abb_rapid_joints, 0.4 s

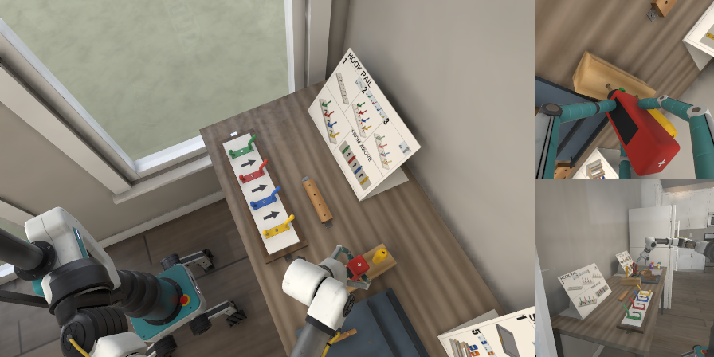R joints 114 71 -102 100 -101 69 -148, 647 -375 163, 51 -4 -86, 86 0 51, 39, tips 0 -21 198, 21 15 198, -26 16 199. Torso joints 276. Base. Camera 429 -459 1176, 15 40 -90, 85 -51 -9
MoveAbsJ [114.1,71.2,-101.8,100.5,-101.4,68.9,-147.7], vmax, fine, tool0;
g_MoveTo 38.6;
Set_thumb [0.0,-20.6,198.0];
Set_index [21.5,14.9,198.1];
Set_middle [-26.1,15.6,198.9];
Set_torso [275.8];
Set_base [0.0,0.0,0.0];

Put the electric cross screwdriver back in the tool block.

MoveAbsJ [113.3,71.4,-101.9,100.8,-102.0,68.0,-147.2], vmax, fine, tool0;
g_MoveTo 23.8;
Set_thumb [0.0,-0.8,191.2];
Set_index [-34.6,-5.0,169.2];
Set_middle [33.6,-4.7,168.9];
